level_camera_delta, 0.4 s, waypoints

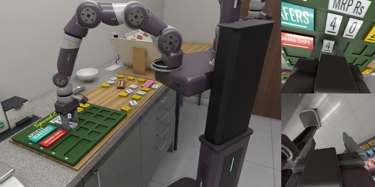R 608 270 1214, 0 100 0, 85 0 53, 94. L -320 540 799, 0 100 0, 45 0 89, 45. Base. Camera 1493, -1 44 90, 100 2 0

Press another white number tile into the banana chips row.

R499500500 L500488500501500500503
